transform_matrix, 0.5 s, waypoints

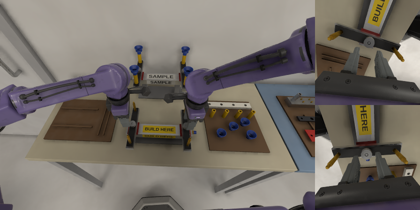R 416 -142 967, 0 0 -100, 100 1 0, 38. L 435 100 979, 0 0 -100, -100 -4 0, 38. Base. Camera 124 -4 1464, 61 -3 -79, -5 -100 0
right matrix: -0.012 1.000 0.001 0.416 1.000 0.012 0.002 -0.142 0.002 0.001 -1.000 0.967; gripper: 0.038
left matrix: 0.040 -0.999 0.001 0.435 -0.999 -0.040 -0.002 0.100 0.002 -0.001 -1.000 0.979; gripper: 0.038
base: 0.000 0.000 0.000

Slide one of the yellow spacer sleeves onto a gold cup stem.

right matrix: -0.542 0.840 -0.003 0.451 0.840 0.542 -0.003 -0.197 -0.001 -0.005 -1.000 0.959; gripper: 0.036
left matrix: 0.627 -0.779 0.004 0.437 -0.779 -0.627 -0.001 0.265 0.003 -0.002 -1.000 0.998
